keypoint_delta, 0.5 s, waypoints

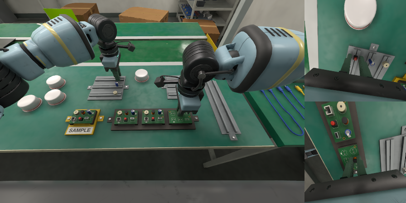R 104 362 216, 0 100 0, -1 0 100, 11. L -164 372 417, 0 100 0, 3 0 -100, 23. Base. Head 0 54. Camera 399, 0 81 58, 100 0 0

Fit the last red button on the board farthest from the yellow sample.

R500500500500500485500500515 L500500500500500517500500483 B500500500
